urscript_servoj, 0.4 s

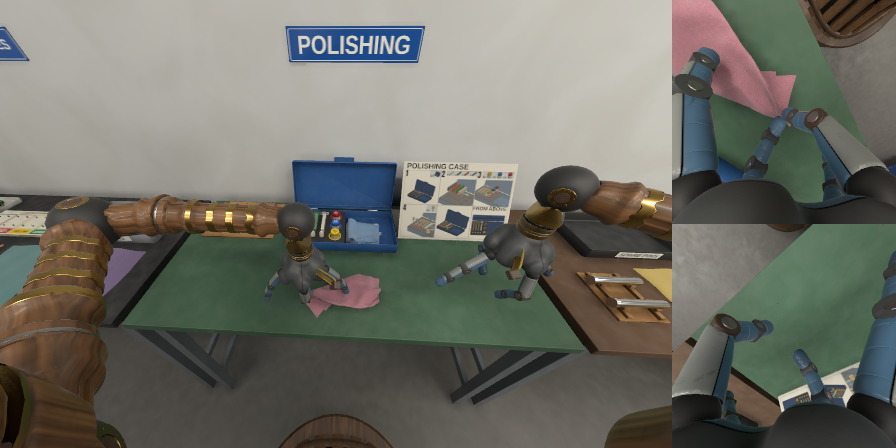R joints 84 98 -85 132 99 -88 41, 477 -392 999, 0 0 -100, 99 14 0, 49, tips 0 -34 179, 146 0 157, 0 34 179, -146 0 158. L joints 43 87 -94 133 85 -89 99, 479 103 904, 0 0 -100, -99 -15 0, 0, tips 0 9 180, 116 0 177, 0 -9 178, -116 0 177. Torso joints 247. Base. Camera 120 2 1499, 75 3 -66, 4 -100 0
servoj([1.4589, 1.7068, -1.4845, 2.3111, 1.7256, -1.5391, 0.7146]) # right
rq_move(191) # right
set_thumb([0.000, -0.034, 0.179]) # right
set_index([0.146, 0.000, 0.157]) # right
set_middle([0.000, 0.034, 0.179]) # right
set_ring([-0.146, 0.000, 0.158]) # right
servoj([0.7512, 1.5268, -1.6460, 2.3209, 1.4866, -1.5485, 1.7194]) # left
rq_move(255) # left
set_thumb([0.000, 0.009, 0.180]) # left
set_index([0.116, 0.000, 0.177]) # left
set_middle([0.000, -0.009, 0.178]) # left
set_ring([-0.116, 0.000, 0.177]) # left
set_torso([0.247])
set_base([0.000, 0.000, 0.0000])

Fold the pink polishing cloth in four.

servoj([1.3768, 1.6828, -1.5123, 2.3114, 1.6867, -1.5414, 0.5964]) # right
rq_move(178) # right
set_thumb([0.000, -0.039, 0.179]) # right
set_index([0.146, 0.000, 0.158]) # right
set_middle([0.000, 0.039, 0.179]) # right
rq_move(254) # left
set_thumb([0.000, -0.014, 0.165]) # left
set_index([0.115, 0.000, 0.177]) # left
set_middle([0.000, 0.021, 0.157]) # left
set_base([0.000, 0.000, -0.0004])
